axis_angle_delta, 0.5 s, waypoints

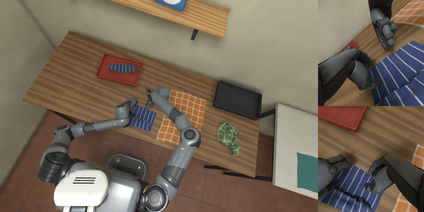R 578 -28 57, -65 29 -70, 74 3 -67, 30, tips 17 23 123, 26 70 124, 6 70 125, -13 40 67. L 540 71 39, 0 -1 -100, -100 3 0, 47, tips 17 -15 124, 26 -79 124, 6 -79 125, -13 -40 67. Base. Camera 201 -104 1146, 35 0 -94, 30 -95 11

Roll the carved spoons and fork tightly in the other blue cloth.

right position: 0.0 0.0 0.0; rotation: -0.48 -0.87 -0.07 0.2; gripper: 3.0; thumb: 0.0 0.0 0.0; index: 0.0 0.0 0.0; middle: 0.0 0.0 0.0; ring: 0.0 0.0 0.0
left position: 0.0 0.1 -2.3; rotation: -0.77 -0.64 0.02 0.1; gripper: 4.8; thumb: 0.0 0.0 0.0; index: 0.0 0.0 0.0; middle: 0.0 0.0 0.0; ring: 0.0 0.0 0.0
base: 0.0 0.0 0.0
